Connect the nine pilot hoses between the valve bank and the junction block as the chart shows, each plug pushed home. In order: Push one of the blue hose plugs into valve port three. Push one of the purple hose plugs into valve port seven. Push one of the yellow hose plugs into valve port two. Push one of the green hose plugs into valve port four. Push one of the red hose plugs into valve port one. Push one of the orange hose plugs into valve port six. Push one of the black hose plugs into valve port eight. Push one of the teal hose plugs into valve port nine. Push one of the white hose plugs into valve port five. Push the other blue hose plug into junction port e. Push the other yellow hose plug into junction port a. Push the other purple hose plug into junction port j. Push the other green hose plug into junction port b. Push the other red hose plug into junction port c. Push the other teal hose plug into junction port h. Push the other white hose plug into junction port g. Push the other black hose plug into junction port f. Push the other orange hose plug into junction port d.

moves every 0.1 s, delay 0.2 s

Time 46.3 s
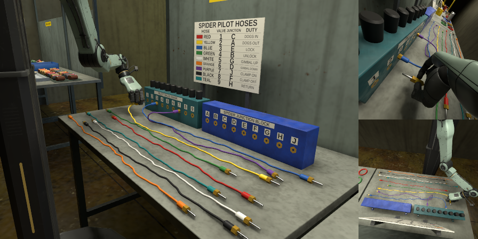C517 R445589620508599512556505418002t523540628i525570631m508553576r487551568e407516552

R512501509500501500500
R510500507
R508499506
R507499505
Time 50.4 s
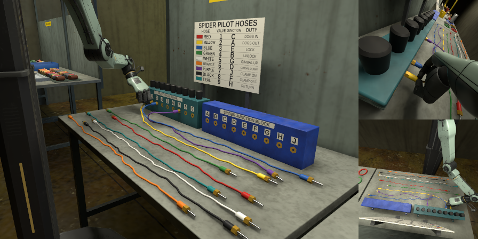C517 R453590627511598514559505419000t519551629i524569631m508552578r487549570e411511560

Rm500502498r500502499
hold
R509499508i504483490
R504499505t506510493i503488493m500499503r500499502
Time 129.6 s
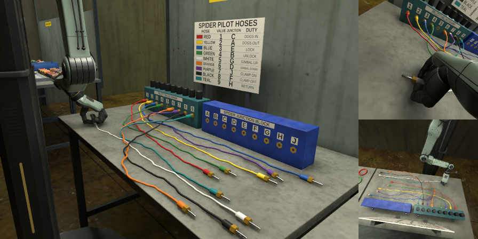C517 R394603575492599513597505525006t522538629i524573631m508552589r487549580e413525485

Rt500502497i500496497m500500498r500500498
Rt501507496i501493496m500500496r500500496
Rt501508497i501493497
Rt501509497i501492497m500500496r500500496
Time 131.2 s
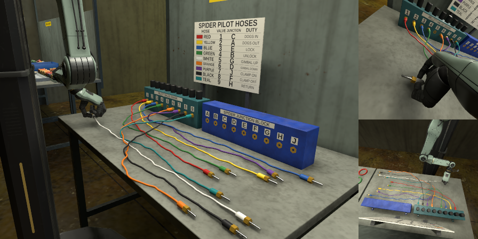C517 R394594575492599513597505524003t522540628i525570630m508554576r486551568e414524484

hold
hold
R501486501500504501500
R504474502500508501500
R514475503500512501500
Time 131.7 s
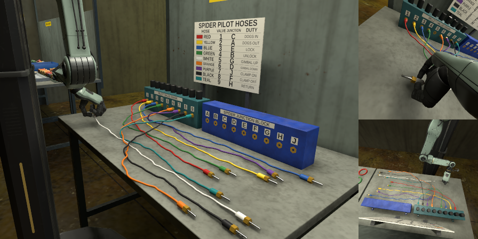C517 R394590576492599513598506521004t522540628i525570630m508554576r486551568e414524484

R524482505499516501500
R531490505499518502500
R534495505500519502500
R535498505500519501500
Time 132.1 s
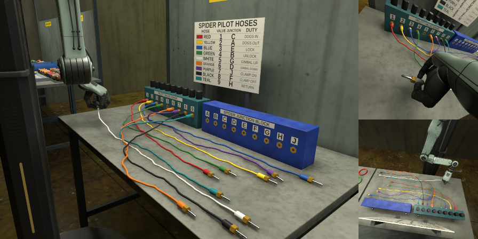C517 R405583577492599514600509497004t522540628i525570630m508554576r486551568e409525485

R535498505500518500500
R535498505500518500500
R535498505500519501500
R535498505500519501500
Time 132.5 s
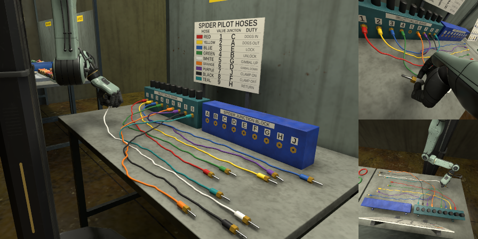C517 R419582579493598516596511473004t522540628i525570630m508554576r486551568e403526489

R535498505500518501500
R535498505500518500500
R535498505500519500500
R536498505500519501500
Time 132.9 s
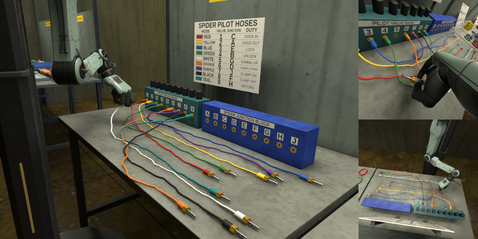C517 R434582581495598518585514448003t522540628i525570630m508554576r486551568e400527498

R536498505500518501500
R536497505500518501500
R535499506500518500500
R534505507500518500500
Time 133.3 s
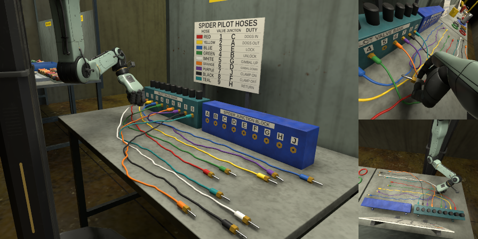C517 R450581583498598520567516427004t522540628i525570630m508554576r486551568e402528510

R532511508500518501500
R524516508500515501500
R515518506500510500500
R507512503
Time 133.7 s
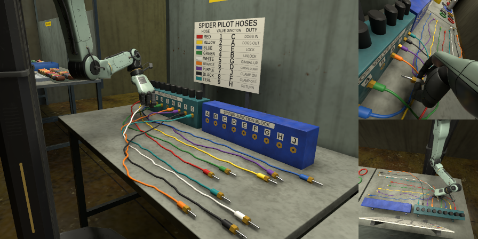C517 R464585586501598520545518413004t522540628i525570630m508554576r486551568e409526522

R501503501500501500500
R499499500
hold
R501500501
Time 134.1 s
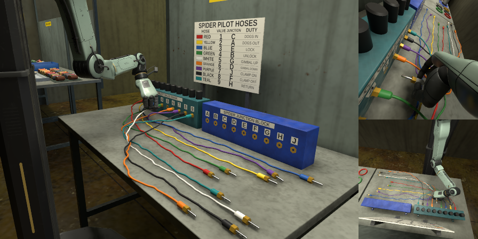C517 R465588587502598520542517411004t522540628i525570630m508554576r486551568e410525524

R505501504
R509502507500501499500
R512502509t503509496
R514502510500501500500
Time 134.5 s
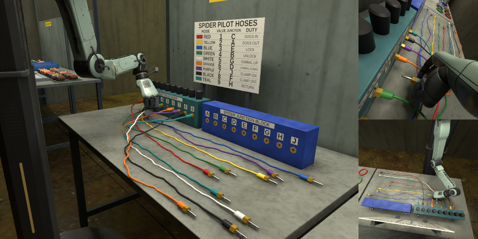C517 R468589589503598520542517411004t522540628i525570630m508554576r486551568e411525526

R513500510
R510500507
R508499506
R507499505
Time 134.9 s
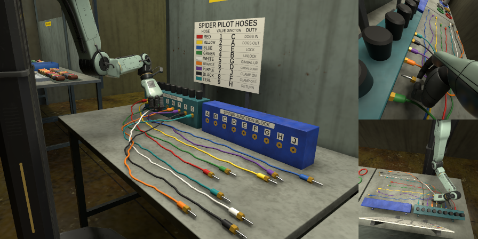C517 R473589593503598520541517410004t523540628i525570630m508554576r486551568e415523531

R506499505
R505500504
R503500502
hold
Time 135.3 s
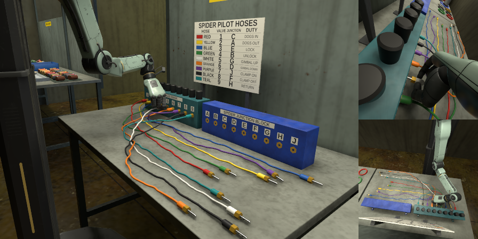C517 R476589595503598520541517410004t523540629i525570630m508554576r486551568e417522534

hold
hold
hold
R503499502t501508496i501492496
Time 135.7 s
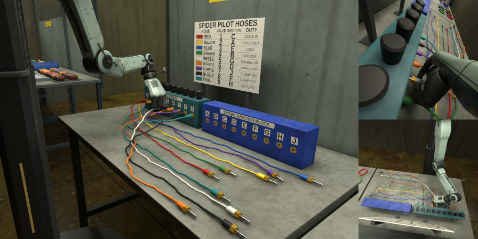C517 R476589595503598520541517410004t523539629i525570630m508554576r486551568e417522534

R507499504t501507497i501493497
R509499506
R509499507t502505498i501495498
R505500504t501502499i500498499
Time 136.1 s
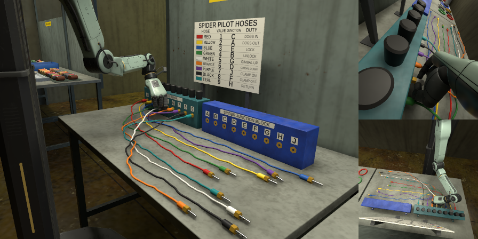C517 R478589596503598520541517410004t521540629i524570631m508554576r486551568e418521536

R501500502t501500500i500500499
R500499501t501499500i500501500
R499498500t501498500
R493499495501495499500i500501500
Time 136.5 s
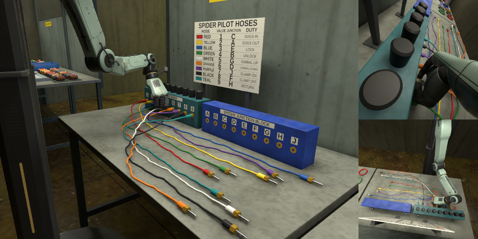C517 R478589597503598520541517410005t522539629i524572631m508554576r486551568e418521537

R487501489502489497500i500501499
R485501486502487496500
R486500487502488496500t500503500i500499499m500498514r501497512
R492502493502493498500t500506500i500500501
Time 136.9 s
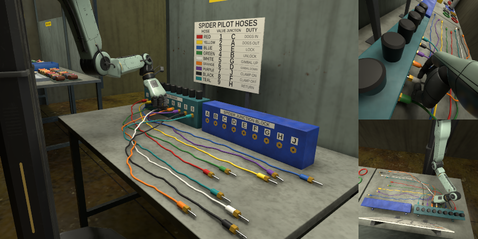C517 R474589593504597522552517417007t522538628i524573630m508554576r486551568e413524528

R498504499i500500501
Rt500504500
Rt500503500i500500499
R500500501
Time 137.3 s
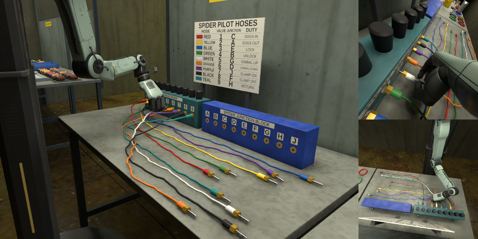C517 R472590592504597524558517420000t522544629i524573631m508552590r487548579e410526523

R500499501t500503500
Rt500503500
Rt500503500
Rt500503500
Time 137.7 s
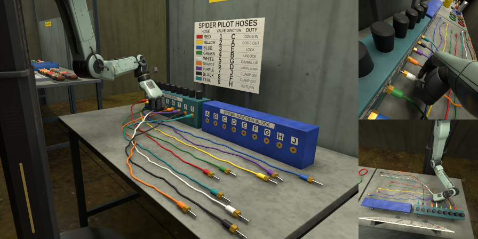C517 R472590592504597524558517420000t522547629i524573630m508552590r487548579e410526524

Rt500503500
Rt500503500
R500500502t500504500
R500500504
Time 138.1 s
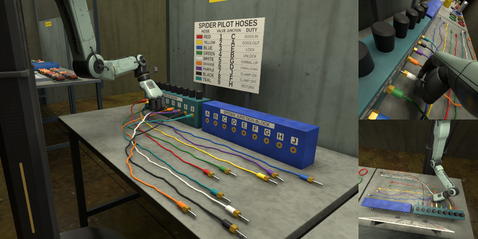C517 R472590592504597524558517420000t522550629i524573630m508552590r487548579e410526524

R503500505t500501499
R508500507t502503497i501495498m500500499r500500499
R511500508t502510494i502488495m500500496r500500497
R512499509t504516490i504483491r500500496
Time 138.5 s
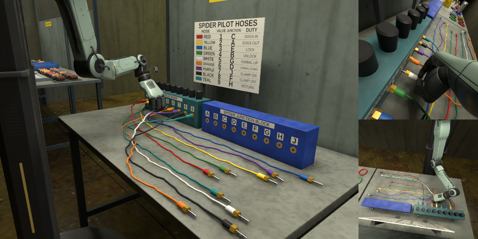C517 R473590594504597524558517420000t521552628i524572630m508552589r487549579e411525526

R515498512t504517490i504483491m500500496r500500496
R517499514m500500496r500500497
R515499514t500517489i497485491m500500496r500500497
Ri494487492m500500496r500500497
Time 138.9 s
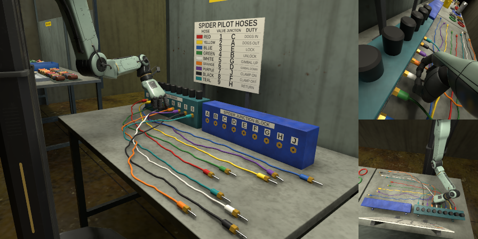C517 R474590594504597522556516419000t527551628i533569630m508553584r487549574e413524528

Rm500500496r500501497
Ri499485491m500500496r500501497
R510500509r500501497
R507499507t501511492i500487493m500500501r500499500
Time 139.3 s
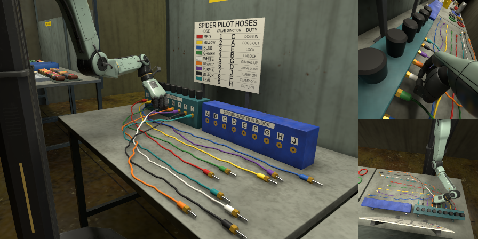C517 R475590595504597523556516419000t523552628i527571630m508553579r487549570e413524529

R504499506t497498497i495496496m500500506r500499506
R502500505t496486501i494505500m500501509r500498508
R499501501t499484502i498508501m500500508r500499507
R499497500t500486502i498510503m500500506r500500505
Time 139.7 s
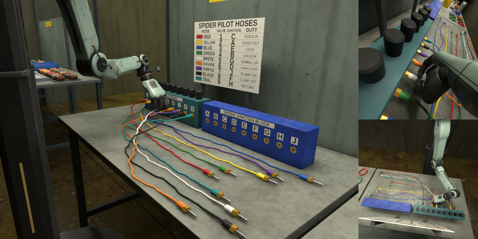C517 R475590596505597524557517419000t523547627i526570628m508553584r487548575e413525528

R499495499500499500500t500495500i497507502
R499492499i498501500
R499490499
R496485497499498500500i500498500
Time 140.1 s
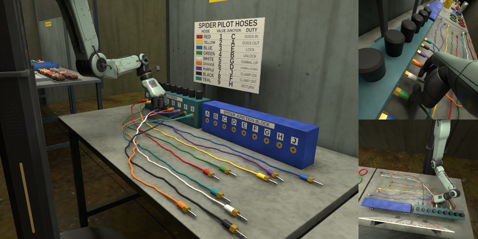C517 R475587595505597524558517420012t522535629i523580631m508553590r487548580e412525527

R491479494498496499500t500498500i500501500
R483477488496494497500
R476479482494491496500
R473484479494488496500
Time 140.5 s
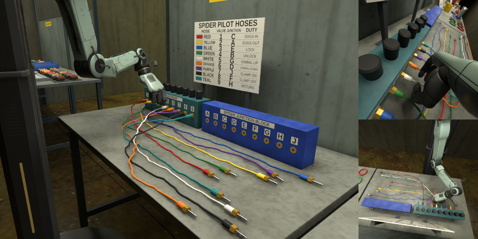C517 R471579592505598521563513423013t522534629i523579631m508553590r487548580e409526523

R473490477493488496500
R477494480494490497500
R483496485495492498500
R491498491497495498500
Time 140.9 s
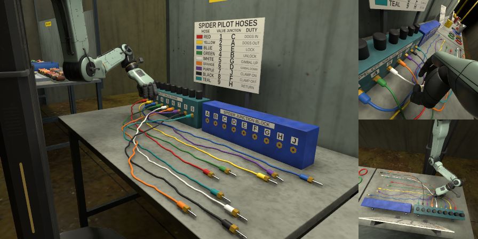C517 R459573582508599513576502435014t522533629i523580631m508553590r487548580e403527511

hold
R500501500
hold
R499500500
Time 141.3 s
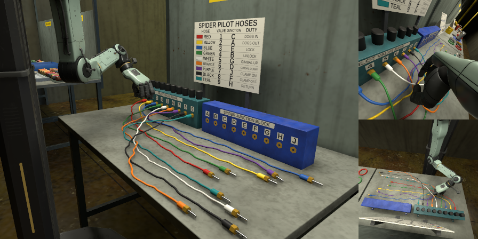C517 R457573581510599511578500437014t522533629i523580631m508553590r487548580e402528508

R492500495500498501500
R483499490500495501500
R473498484500492500500
R467498480500491500500
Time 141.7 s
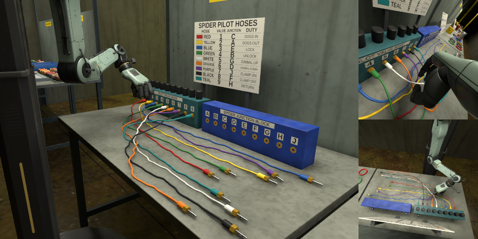C517 R453573579508599511580500440014t522533629i523580631m508553590r487548580e401528505

R471498481500491500500
R479498485500493501500
R489499492500496501500
R496500497
